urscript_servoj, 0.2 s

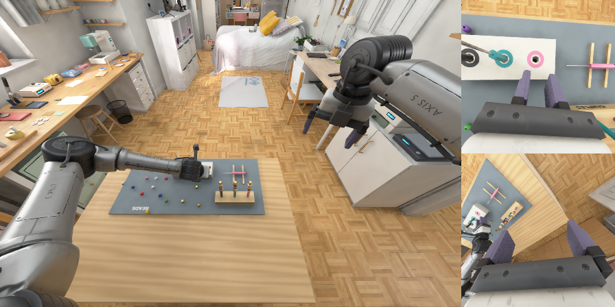R joints 112 5 -98 54 -69 98 -131, 624 -13 431, 0 0 -100, 0 -100 0, 94. L joints 81 64 -110 113 38 -62 -88, 517 381 89, 51 21 -84, 40 -92 1, 28. Torso joints 373. Base. Camera 226 41 701, 56 35 -75, 53 -85 0
servoj([1.9497, 0.0848, -1.7067, 0.9369, -1.2063, 1.7133, -2.2887]) # right
rq_move(0) # right
servoj([1.4152, 1.1200, -1.9122, 1.9668, 0.6614, -1.0901, -1.5309]) # left
rq_move(178) # left
set_torso([0.373])
set_base([0.000, 0.000, 0.0000])

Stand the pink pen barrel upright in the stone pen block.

servoj([1.4261, 1.0498, -1.8839, 1.8907, 0.8416, -1.1548, -1.5093]) # left
set_base([0.000, 0.000, -0.0001])
